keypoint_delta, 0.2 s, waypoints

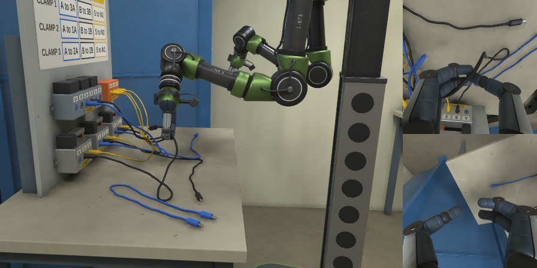R 126 183 1638, -33 94 8, -27 -1 -96, 26, tips 0 -22 130, 12 21 130, -12 21 131. L -96 271 999, -5 100 0, 0 0 -100, 0, tips 0 3 130, 12 -3 131, -12 -3 131. Base. Camera 405, 0 25 97, 100 -1 0

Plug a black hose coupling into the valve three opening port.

R500500500500500495502500504t500501499i500499500m500500500 L506540485501499497498499497t500494496i500504498m500505497 B500500500
